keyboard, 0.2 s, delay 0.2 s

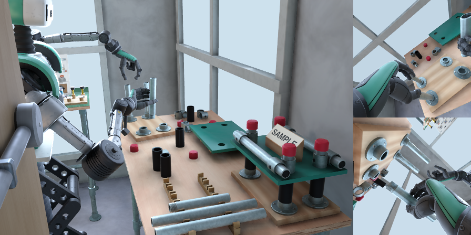R -114 383 1401, 87 1 50, -50 1 87, 17, tips 15 30 124, 22 62 125, 4 62 126, -13 64 122, -27 59 109. L -233 319 1602, 0 100 -5, -97 -1 -26, 36, tips 20 -22 124, 23 -74 125, 6 -73 125, -9 -41 59, -21 -39 54. Base. Camera 566, -1 32 95, 100 3 0

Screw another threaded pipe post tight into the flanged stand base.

R> x15 thumb 1 0 -1 L> d32 r13 s29 k2 e3 z7 thumb -2 0 0 middle 1 0 0 ring 0 0 1
